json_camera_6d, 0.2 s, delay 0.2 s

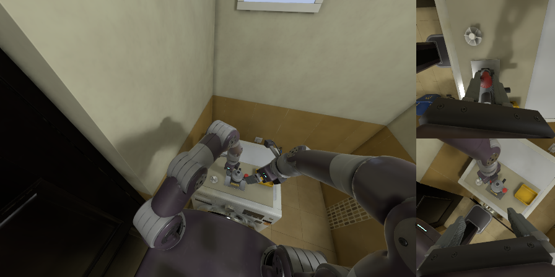R 205 149 568, -23 41 88, 87 -32 37, 94. L 137 208 884, -1 67 74, 52 -63 58, 25. Base. Camera 915, 0 -68 -74
{"right": {"position": [0.205, 0.149, 0.568], "rotation": [-0.437, -0.854, 0.282, 0.871, -0.322, 0.372], "gripper": 0.094}, "left": {"position": [0.137, 0.208, 0.884], "rotation": [-0.854, -0.388, 0.345, 0.520, -0.628, 0.579], "gripper": 0.025}, "base": [0.000, 0.000, 0.000]}

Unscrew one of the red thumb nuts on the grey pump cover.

{"right": {"position": [0.204, 0.149, 0.568], "rotation": [-0.437, -0.854, 0.282, 0.871, -0.323, 0.371], "gripper": 0.094}, "left": {"position": [0.136, 0.209, 0.883], "rotation": [-0.935, 0.260, -0.243, -0.356, -0.690, 0.630], "gripper": 0.000}, "base": [0.000, 0.000, 0.000]}
